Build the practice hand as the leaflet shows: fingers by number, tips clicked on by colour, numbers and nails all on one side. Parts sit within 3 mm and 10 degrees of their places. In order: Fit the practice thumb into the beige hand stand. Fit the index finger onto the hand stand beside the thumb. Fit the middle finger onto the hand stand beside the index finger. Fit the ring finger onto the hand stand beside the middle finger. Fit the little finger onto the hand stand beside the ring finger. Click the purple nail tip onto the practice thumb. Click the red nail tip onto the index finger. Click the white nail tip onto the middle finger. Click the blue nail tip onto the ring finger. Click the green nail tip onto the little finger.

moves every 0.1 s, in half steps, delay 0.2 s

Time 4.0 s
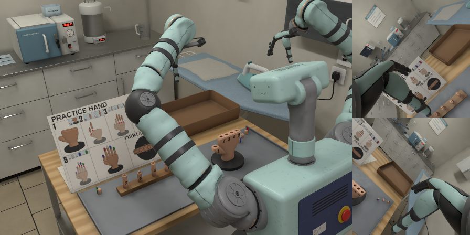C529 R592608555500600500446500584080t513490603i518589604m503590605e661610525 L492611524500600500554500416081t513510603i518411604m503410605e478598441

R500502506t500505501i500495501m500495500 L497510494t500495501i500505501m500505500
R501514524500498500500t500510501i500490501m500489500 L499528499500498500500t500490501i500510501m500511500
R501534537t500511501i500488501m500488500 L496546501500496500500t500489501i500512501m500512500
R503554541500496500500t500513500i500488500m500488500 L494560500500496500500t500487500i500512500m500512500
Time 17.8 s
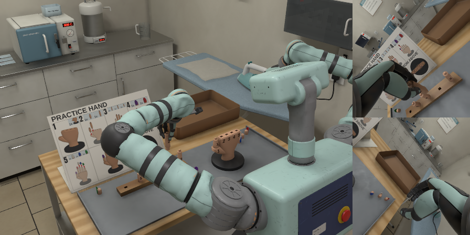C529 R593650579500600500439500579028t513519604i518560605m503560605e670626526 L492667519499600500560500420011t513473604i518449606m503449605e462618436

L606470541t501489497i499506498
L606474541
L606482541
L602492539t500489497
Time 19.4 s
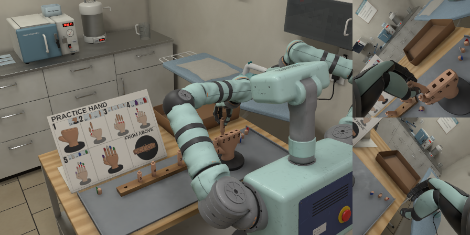C529 R593650579500600500438500579028t513519604i518560605m503560605e670626526 L541666539500600500560500420011t513473604i518450605m503450605e500612469

L497506497
L500506497t500489496
L500504497t500489497
L500502497t500490497i500507498
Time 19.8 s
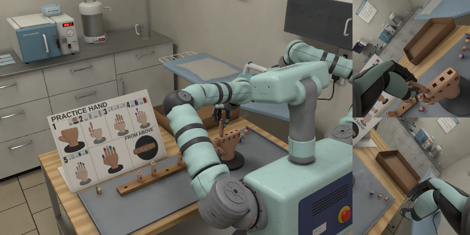C529 R593650579500600500438500579028t513519604i518560605m503560605e670626526 L540668539498600500560501420011t513473604i518449605m503449605e500613470

hold
hold
L499496496i499506498m500504498
hold
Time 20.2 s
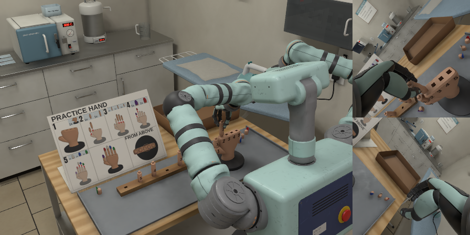C529 R593650579500600500438500579028t513519604i518560605m503560605e670626526 L540669540498600500560501420011t513473604i518450605m503450605e500613470

L502502496501498501500t501491498i499505499
L502508496501498504500m501504499
L502510496i500505498
L500508497t500492498m501503499
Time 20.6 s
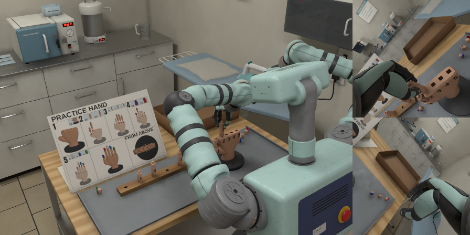C529 R593650579500600500438500579028t513519604i518560605m503560605e670626526 L540670539498600500560502420011t513473604i518449606m503450605e500613470

Lt500494498i500503499
Lt500495499m500502499
Lt500496499i499502500
Lt500495499i499503499m500503499
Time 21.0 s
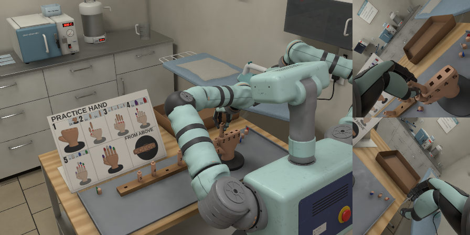C529 R593650579500600500438500579028t513519604i518560605m503560605e670626526 L540672539497600501560503420012t513474605i518449605m503449606e501614471

hold
Lt500495499m500502499
Lt500496499i500502499
L499500496
Lt500495498
Lt500492498i500504499m500503499
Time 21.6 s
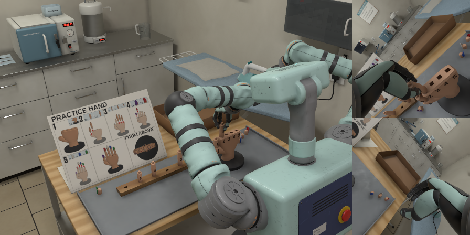C529 R593650579500600500438500579028t513519604i518560605m503560605e670626526 L540672539497600501560502420012t512474605i518449605m503449605e501614471

Lt501490497i500506498m501504498
Lt501487496i499508497m501505498
Lt500494498i499504499m500503499
Lt500501500i500499500m499500500
Li500498500m500499500
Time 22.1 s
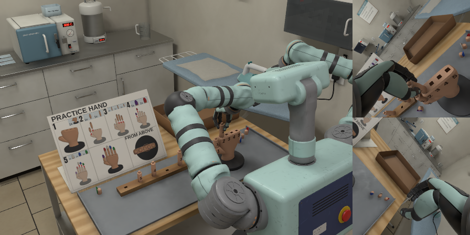C529 R593650579500600500438500579028t513519604i518560605m503560605e670626526 L540672539497600500560502420011t513473604i518449605m503449605e501614471

Lt500502500i500498500m500498500
Lt500502500i500497500m500497500
Lt500503500i500497500m500497500
Lt500506500i500494500m500493500
Lt500505500
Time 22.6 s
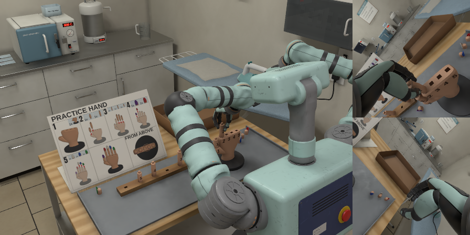C529 R593650579500600500438500579028t513519604i518560605m503560605e670626526 L540672539497600500560502420016t512475604i518447605m503447605e501614471

hold
hold
hold
Lm501500500
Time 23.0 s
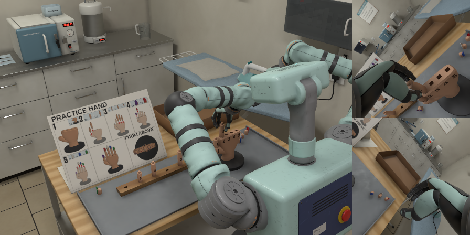C529 R593650579500600500438500579028t513519604i518560605m503560605e670626526 L540672539497600500560502420027t512481604i518441605m503440605e501614471

L500486497
L500464497
L486452494
L459450489500502500500
L428474487500504500500
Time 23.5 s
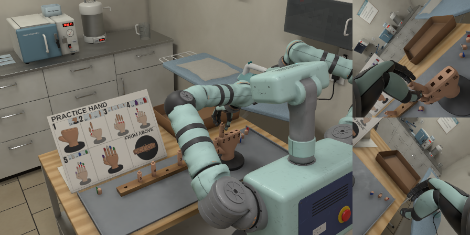C529 R593650579500600500438500579028t513519604i518560605m503560605e670626526 L540669539497600500560502420028t512481604i518441605m504440605e501612470

L402516485500504497500
L390548482500506497500
L392562480499506499500
L402570482499506499500
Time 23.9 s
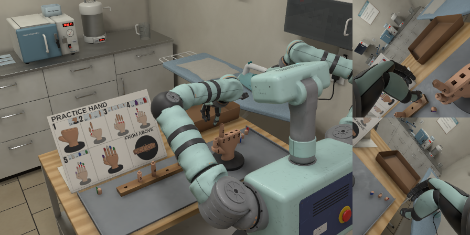C529 R593650579500600500438500579028t513519604i518560605m503560605e670626526 L526665537498600501558502419028t512481604i518441605m504440605e489612463

L411578484500506497500
L433580486499504499500
L461578490500504500500
L483566497
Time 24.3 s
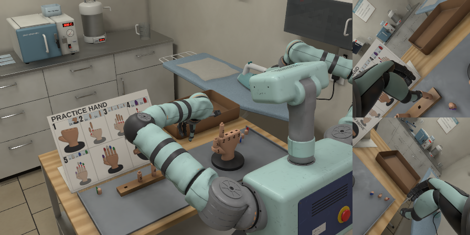C529 R593650579500600500438500579028t513519604i518560605m503560605e670626526 L504681534499600500554501416028t512481604i518441605m504440605e472625455

L496548498500500500500
L500530497
hold
hold
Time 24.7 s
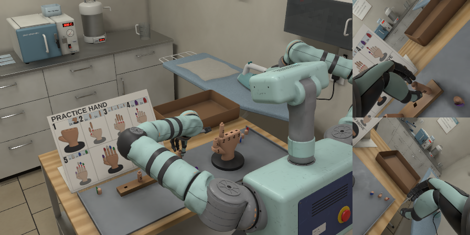C529 R593650579500600500438500579028t513519604i518560605m503560605e670626526 L499696533500600500553500415028t512481604i518441605m504440605e468634454

hold
hold
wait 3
L501496499t500495500i500504500m500505500
hold
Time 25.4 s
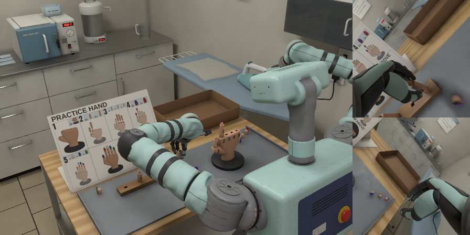C529 R593650579500600500438500579028t513519604i518560605m503560605e670626526 L499698533499600500553500415028t512481604i518441605m504440605e468635454

Li500504500m500505500
Lt500496500i500505500m500506500
Lt500496500
Li500504500
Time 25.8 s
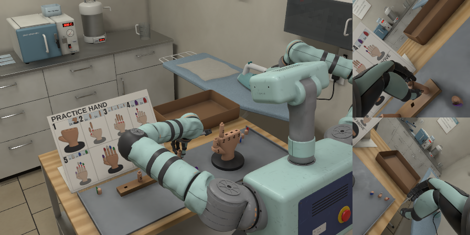C529 R593650579500600500438500579028t513519604i518560605m503560605e670626526 L499698533499600500553500415019t512476604i518445605m504445605e468635455

Li500501499m500501499
L499494499t501493498i499504499m500502499
L499480499t501488496i499507498m500504498
L501464501t501488496i499507498
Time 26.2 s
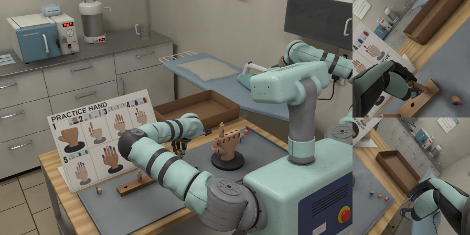C529 R593650579500600500438500579028t513519604i518560605m503560605e670626526 L499698533499600500553500415014t512475605i518448605m504448605e468635455

L505454520t501490497i500507498m500505498
L510444543t500493498i500506498
L532434555
L554424556t500492498
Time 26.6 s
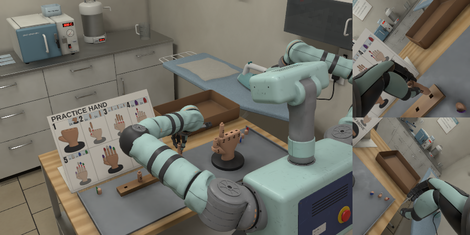C529 R593650579500600500439500579028t513519604i518560605m503560605e670626526 L500690537500600500553500415011t513472604i518448605m504449605e469632455

L572422545m500504499
L582426533
L588430522t501490497i500506498
L593434512t501489496i500507498m500505498
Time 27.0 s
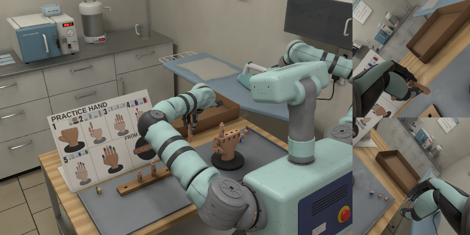C529 R593650579500600500439500579028t513519604i518560605m503560605e670626526 L512674549500600499553500415012t512473604i518449605m503449605e482626465

L598444499t501487496i499508498
L597456487t501488496
L582474471
L560494458i500508497
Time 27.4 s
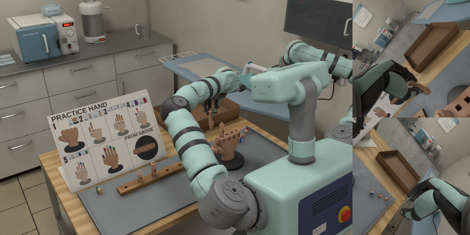C529 R593650579500600500438500579028t513519604i518560605m503560605e670626526 L534662551499600500553500415011t513473604i518449605m503449605e498618471

L534510460
L515516469
L506510483t500490497i499506498
Lt500492498i499505498m501504498
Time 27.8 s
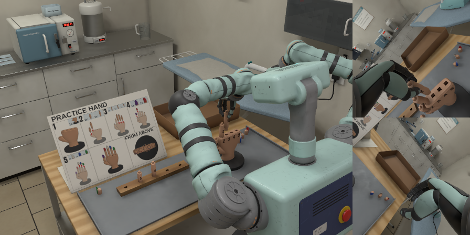C529 R593650579500600500438500579028t513519604i518560605m503560605e670626526 L545662544499600500553501415011t512473604i518449605m503449605e504613471

L500498497
hold
hold
L497500497
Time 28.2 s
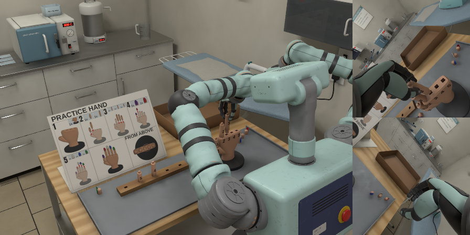C529 R593650579500600500438500579028t513519604i518560605m503560605e670626526 L546663543499600500553500415011t512473604i518449605m504450605e503613471

L497506497
L499508499t501490497
L500506497
L500504497
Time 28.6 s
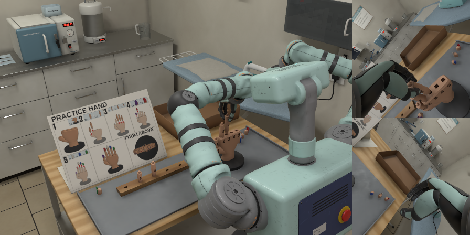C529 R593650579500600500438500579028t513519604i518560605m503560605e670626526 L545664543499600500553500415011t512474604i518449605m504450605e503614471

L499504496
L499502496
hold
hold
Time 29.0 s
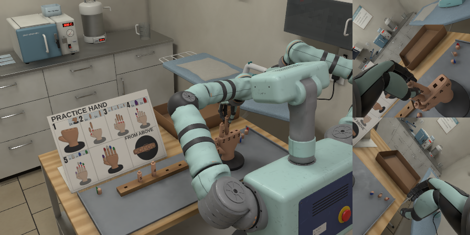C529 R593650579500600500438500579028t513519604i518560605m503560605e670626526 L546666543499600500553500415011t512473604i518449605m504449605e503614472

L502502496504498502500
L500508494506498503500
L500510494
L499508496
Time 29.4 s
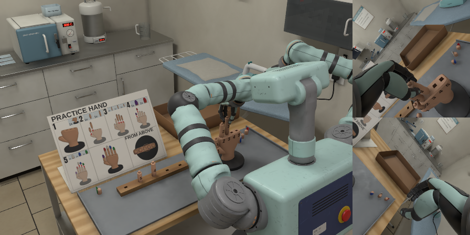C529 R593650579500600500438500579028t513519604i518560605m503560605e670626526 L546667543499600502554502416011t512473604i518449605m504449605e503615472

hold
hold
Lt501492498i500504499m500503499
Lt500497500i500501500m500501500
Lt500501500i500499500m500499500
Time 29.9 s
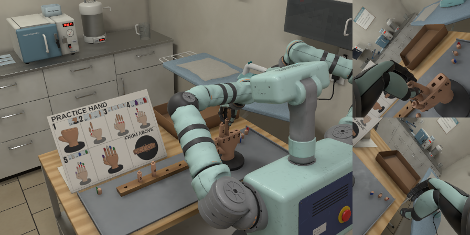C529 R593650579500600500438500579028t513519604i518560605m503560605e670626526 L546669543498600502554503416012t512473604i518449605m504449605e503615472

Lt500501500i500499500m500499500
Lt500502500i500498500m500498500
L500498497t500502500i500497500m500497500
Lt500506500i500494500m500493500
hold
Li500496500
hold
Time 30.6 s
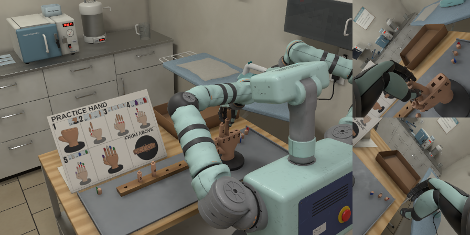C529 R593650579500600500438500579028t513519604i518560605m503560605e670626526 L546669543498600502554503416021t512478604i518444605m504444605e503615472

Lt501501500i500499500
hold
L499494496
L499478496
L496460496
